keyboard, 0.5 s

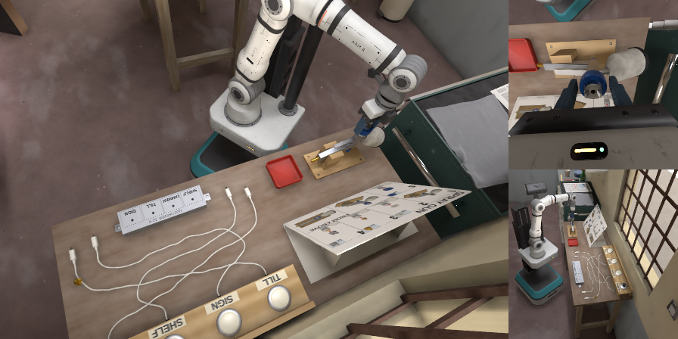R 435 710 518, 1 100 -1, 90 0 43, 52. Base. Camera 902, 11 89 44, 99 -12 0

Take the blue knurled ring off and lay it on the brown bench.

> s1 e59 l1
